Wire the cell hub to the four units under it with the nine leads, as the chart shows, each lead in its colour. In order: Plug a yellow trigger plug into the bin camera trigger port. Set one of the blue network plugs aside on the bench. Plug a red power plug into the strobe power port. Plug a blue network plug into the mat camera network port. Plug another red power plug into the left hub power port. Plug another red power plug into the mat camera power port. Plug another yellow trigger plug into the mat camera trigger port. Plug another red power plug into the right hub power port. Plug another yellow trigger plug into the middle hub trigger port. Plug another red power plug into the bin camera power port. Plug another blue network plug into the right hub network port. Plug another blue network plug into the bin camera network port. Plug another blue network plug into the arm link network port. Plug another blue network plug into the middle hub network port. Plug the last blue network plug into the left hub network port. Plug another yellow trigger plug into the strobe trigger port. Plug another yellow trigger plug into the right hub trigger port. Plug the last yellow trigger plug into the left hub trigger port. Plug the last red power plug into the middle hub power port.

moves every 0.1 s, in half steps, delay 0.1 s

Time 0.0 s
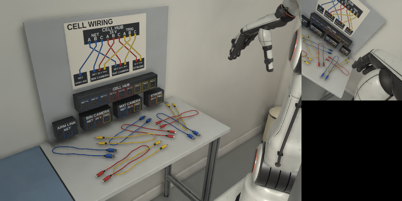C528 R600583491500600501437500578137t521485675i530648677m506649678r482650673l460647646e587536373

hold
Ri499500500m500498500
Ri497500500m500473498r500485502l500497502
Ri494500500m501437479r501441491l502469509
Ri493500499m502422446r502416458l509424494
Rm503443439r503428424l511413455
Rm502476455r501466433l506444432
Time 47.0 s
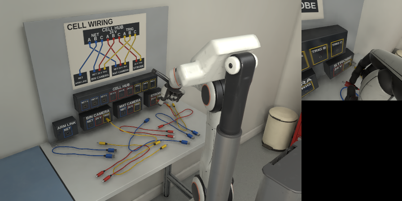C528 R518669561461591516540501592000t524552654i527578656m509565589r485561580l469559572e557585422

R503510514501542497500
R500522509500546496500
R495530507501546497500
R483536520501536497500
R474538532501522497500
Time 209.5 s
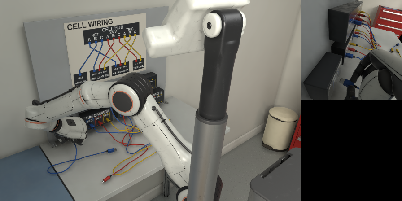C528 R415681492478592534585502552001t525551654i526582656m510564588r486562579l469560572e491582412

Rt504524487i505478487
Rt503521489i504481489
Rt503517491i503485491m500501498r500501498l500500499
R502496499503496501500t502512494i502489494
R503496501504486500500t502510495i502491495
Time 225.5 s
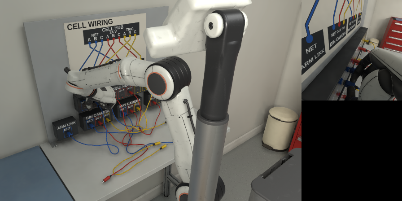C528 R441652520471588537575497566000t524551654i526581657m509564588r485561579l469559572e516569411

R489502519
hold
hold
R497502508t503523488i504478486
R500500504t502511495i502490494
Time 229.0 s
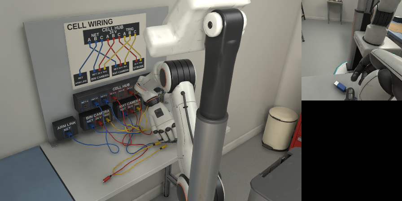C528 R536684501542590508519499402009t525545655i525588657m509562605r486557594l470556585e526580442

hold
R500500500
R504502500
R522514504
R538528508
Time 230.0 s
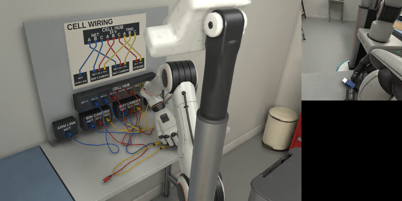C528 R542692503542590508520500402008t525546654i525588656m509562605r486557594l470556585e528582445

hold
hold
Rt499504500i500495500
hold
hold
Rt499503501i500496501
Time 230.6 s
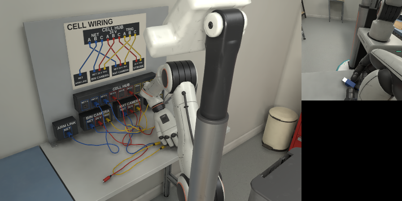C528 R542693503542591508520500402004t525548654i525584656m509562605r486557594l470556585e528582445

Rt499499500i500499500r500500499
Rt500503499i501496498m500500497r500500496l500500497
Rt500506497i501493496m500500495l501500496
Rt500507497r500500496l501501496
R501496497t500508497i501492497m500500495r500500496l501501496
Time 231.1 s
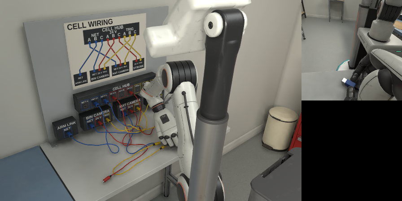C528 R542693503541591509520500402002t525549653i526582656m509562602r486557591l470556582e528582445

R499488498m500500496r500500496
R500478500t501506499i501494498m500500496r500501496l501501497
R502470499t501503500i500497499m500500496r500501496l500501497
R502462499t501502500i500498499m500500496r500501496l500501497
R499454498m500500496r500501496l500501497
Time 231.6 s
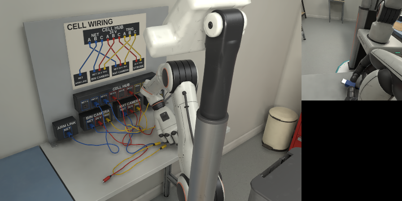C528 R542689503541591508520500402001t524550654i526582656m509562596r486558585l470557577e528581443

R501462497t501503498m500501496l500501497
R501482497t501504498i501496498r499501497
Rt501505498i501495497m500502498r499502498
Rt501504499i501496498l500501499
Rt501502500i500497499r500502499
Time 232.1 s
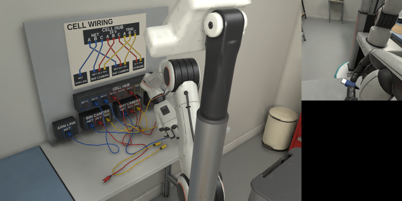C528 R542682503541591508520500402002t524550653i526582656m509564590r486560580l469559573e529579441

hold
Rl501499500
R499500498t501504499i501496498
hold
hold
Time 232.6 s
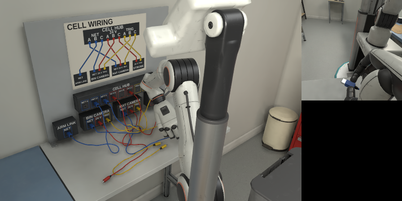C528 R542682503542591508520500402003t525549654i526582657m509564590r486561580l469559572e529579441

hold
R484472526500474500500t501507498i501493497m500499502r500500501l501500501
R468446552500448500500t502511496i502489495
R457432560501438502500t502513494i502487493m500500501
R458436549500440500500t503515493i503485492m500501499r499500499
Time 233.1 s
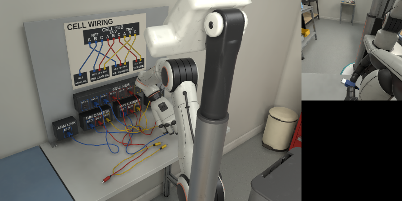C528 R538676509539591516538500408001t525550654i526582657m509563591r486561581l469559573e527578439

R445426519502440499500t503518491i503483490m500501498l500500499
R430420487502442499500t503520490i504480489
R419414465502440499500t504523488i505478487r500501499
R418418459502442499500t504525486i505476485
R415416458502444499500
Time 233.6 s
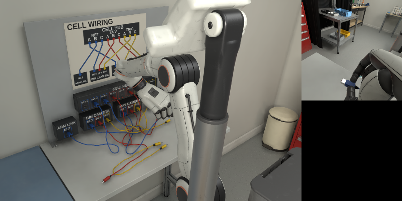C528 R519654512522591536585500447001t525551654i526581657m509564589r485561580l469559572e526567416

R415420458500446500500
R410436461498444501500
R400454464500444500500
R392486470500448500500
R386514475500448500500
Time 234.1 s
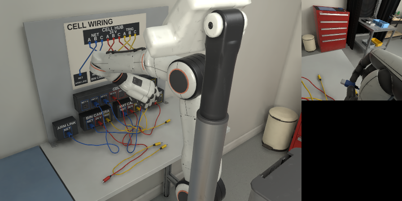C528 R492637502502591542600499497001t525551654i526581657m509564589r486561580l469559572e531563401

R383528477500448500500
R387528477500450500500
R387528477498450501500
R385528483498448501500
R390522509498448501500
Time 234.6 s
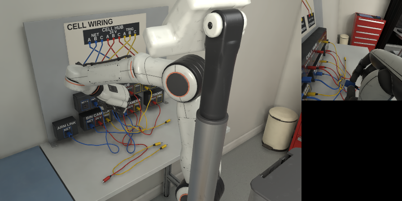C528 R459644495485591539590496544001t524551654i526581657m509564589r486561580l469559572e526564401

R401520535499452503500
R425522550499464503500
R451522552500480504500
R470520542
R482518532
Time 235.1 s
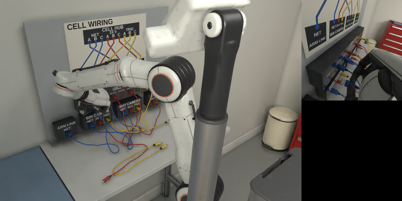C528 R437650503475592531572496569001t524551654i526581657m509564589r486561580l469559572e518567406

R493512517
R501502506501500502500
Rt505523488i504478486m500500499r500500499l500501500
Rt504519491i503481489m500500498r500501498l500501499
R503500501t504515493i502485492m500501497r500501497l500501498
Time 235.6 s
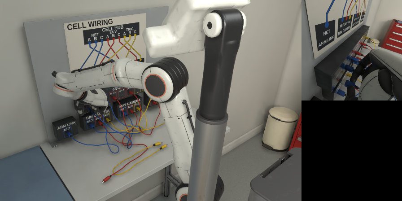C528 R434652508474591531571497570001t525551654i526581657m509564589r486561579l468559572e515568408

Rt503511495i501489494
R504498503m500501500r499500500l501500500
Rm500499501
hold
hold
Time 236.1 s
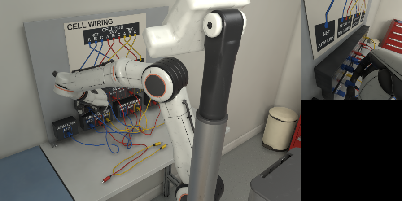C528 R435653508474591531571497570001t525550654i526581657m509564588r485562578l468560571e515569408

R501498502
R498498505
R496498509
R496498509
R496496509
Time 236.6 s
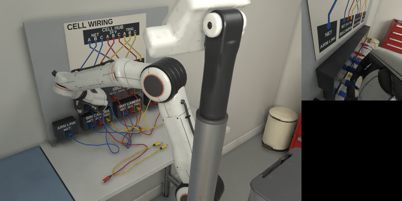C528 R434653509474591531572497570001t525550654i526581656m509564588r485562578l468560571e514569409

R493498513t503514494i502487493m500500501r500500501l501499501
R495500512t504517492i503485491
Rt504520490i504483490
Rt504522489i504481488
Rt504524487i504478486
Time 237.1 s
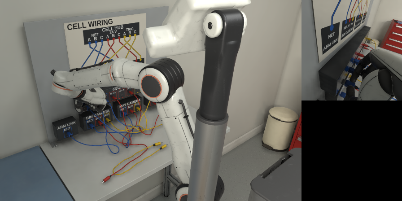C528 R433652511474591532572496569000t527551654i531581657m509564589r485561580l469559572e513570410

R496500502t503524487i500475483
Rt505524487i503476484
Ri505476485
R501502502501500502500
R498504501505506504500
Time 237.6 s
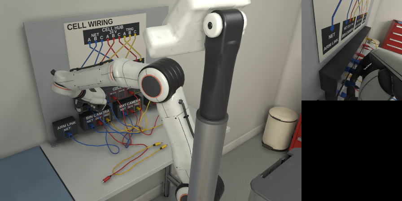C528 R432652511474591532572496570000t525551654i526581657m509564589r485561580l469559572e512570410

R496504502505510506500
R496504505505508504500
R494502510
R495502512
R493502513
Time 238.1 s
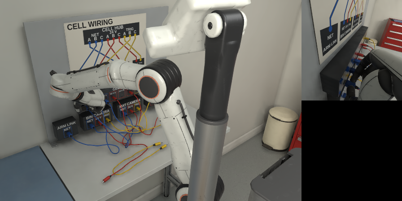C528 R431652512473589537575495565001t525551654i526581657m509564589r485561580l469559572e511571411

R490502516
R489502517t503525487
hold
hold
R494502510
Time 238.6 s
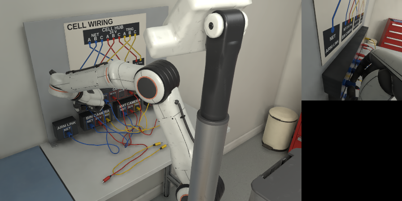C528 R430652513474589537576495565000t524551654i526582657m509564589r485561580l469559572e509571412

hold
hold
R500502504
R505502497
R510502493
R514502488
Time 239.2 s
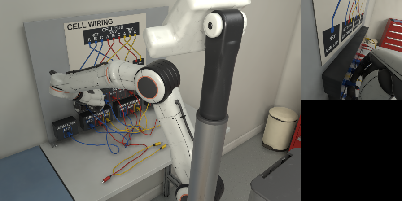C528 R430652513473589537575495565000t524551654i526582657m509564589r485561580l469559572e510571411

R514502488
hold
hold
hold
hold
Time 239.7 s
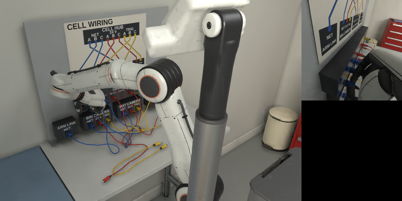C528 R432652511473589537575495566000t525551655i526581657m509564589r485561580l469559572e512570410

R504500498498502501500
R504500498497502499500
R501500502497502499500
R500500504
R496500506
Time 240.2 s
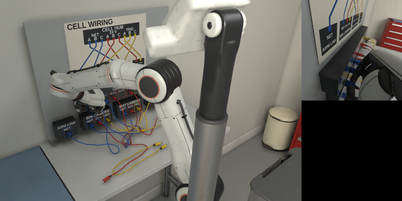C528 R432652511474590536576496565000t525551655i526581657m509564589r485561580l469559572e511571411

R496500509
R494500510
R493500513
R491500514
R489500514
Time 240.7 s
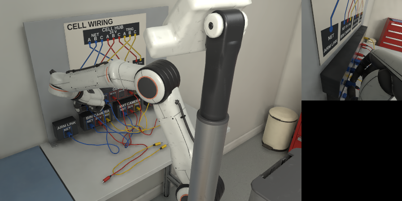C528 R431652512474590536576496564000t523551654i526581657m509564589r485561580l469559572e509571412

R489502514
R494502510
hold
hold
R498502505t502513494i502487493
R502500504t500501500i500499500l500500501
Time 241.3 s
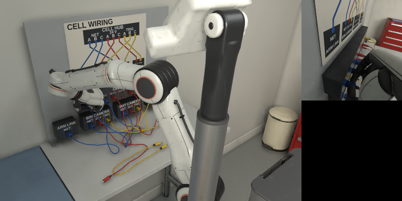C528 R430652513474589537576496564000t523551654i526581657m509564589r485561580l469559572e509572412

Rt500499500i500501500l500500501
R501496502t500498500i500502500l501500500
R504484498t501498500i500503500l500500499
R511472490t501498500i500503500
R525462474t500496500i499505500m500498506r500497504l501498503
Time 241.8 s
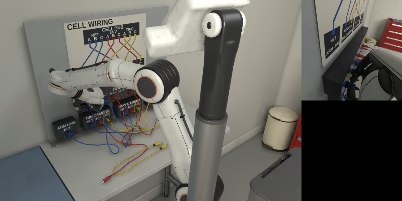C528 R431650513474590536576496565005t523548655i525584657m509564589r485561580l468559572e510571412

R539458453500506500500t500497500i499504499m500497510r500498504l501499504
R553466432500522500500m500498512r500497509l502497508
R567478416498540501500t501500500m500500509r500500506l501499504
R571488410497550499500t501500500m500500503r500499504l502497505
R573494411497556499500i500499500m500500503r500500503l501499504
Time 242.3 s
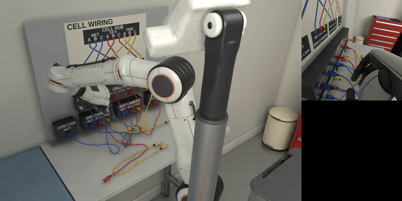C528 R446642493483589541590497544009t524545655i525589656m509561602r486558588l469556579e520566403

R573498424497558499500m500500503r500500503
R581500443497560499500r500500503
R591500485496560497500r500500503l500500502
R603500521496560497500m500501501r500499502
R608502539497560499500r500499502
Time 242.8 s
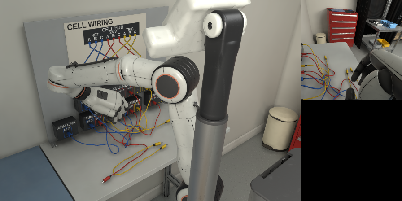C528 R468641483503590544600499497008t524545655i525588656m509561604r486558593l469555584e521566402

R610502543497560499500l501501501
R610500543497562499500
R607502542499562498500
R597516540499560498500
R579534531500558500500
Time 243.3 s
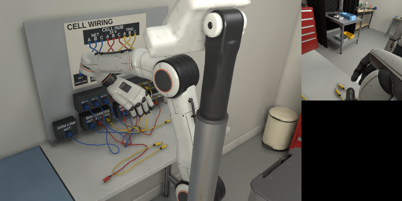C528 R497642493524591535583499444009t524545655i525588656m509562605r486557594l470556585e522567411

R546568519502558499500
R515598508501558497500
R501614502501558497500
R501616502501556502500
R501616502502542504500
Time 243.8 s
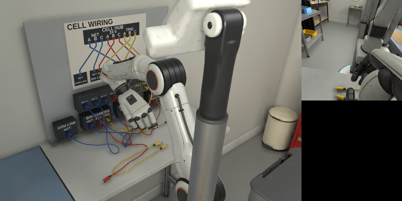C528 R506665496540590517540499409009t524545655i525588656m509562605r486557594l470556585e517576430

R502610499502528504500
R501568497502514504500
hold
hold
hold
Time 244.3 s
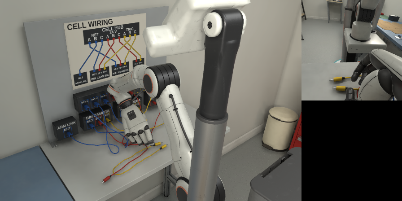C528 R506684496542590509522500402009t524545655i525588656m509562605r486557594l470556585e514584441

R500500500
hold
R499500498
R498500496
hold
hold
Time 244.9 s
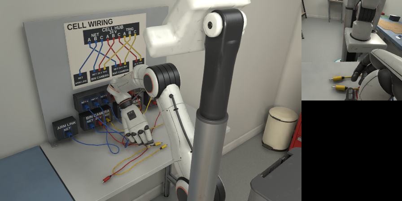C528 R506684496541590510523500403009t524545655i525588656m509562605r486557594l470556585e514584441

hold
R521514502
R538530508500498500500
R533534508
R515528503501498502500
R506522499
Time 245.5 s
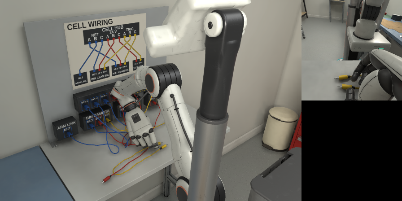C528 R511689498541590510524500403009t524545655i525588656m509562605r486557594l470556585e515584443

R504514498
R501506497
hold
hold
hold
